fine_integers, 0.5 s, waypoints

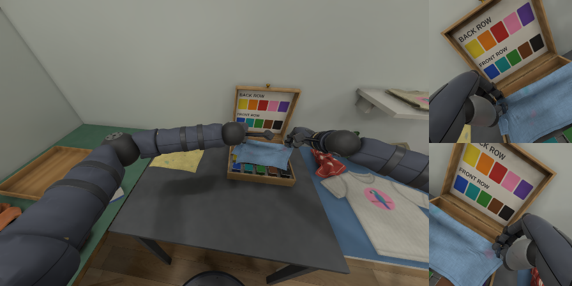R 605 -265 956, 27 15 -95, 96 0 28, 0, tips 14 48 121, 22 52 124, 4 55 125, -10 43 56, -22 42 51. L 615 -78 956, 25 -18 -95, -96 11 -28, 0, tips 18 -48 121, 19 -60 127, 3 -46 121, -10 -43 56, -22 -42 51. Base. Head 5 42. Camera 134 7 1371, 74 7 -67, 9 -100 0
60524,-26534,95567,21145,21509,4683,0,1400,4823,12068,2194,5182,12420,409,5513,12456,-1007,4279,5578,-2197,4202,5088,61463,-7807,95603,-19972,22830,-4751,0,1824,-4775,12128,1937,-5991,12656,296,-4636,12070,-1016,-4292,5588,-2199,-4188,5074,0,0,0,879,7313

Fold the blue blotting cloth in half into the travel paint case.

65245,-26792,94167,20682,21205,5212,0,1902,6958,10858,2000,3855,11783,517,4076,11652,-966,4151,5691,-2133,4106,5162,66149,-8112,94212,-19570,22509,-5447,0,1985,-7103,10818,2003,-3830,11792,461,-4056,11729,-1064,-4269,5653,-2161,-4189,5068,-10,0,9,895,7318
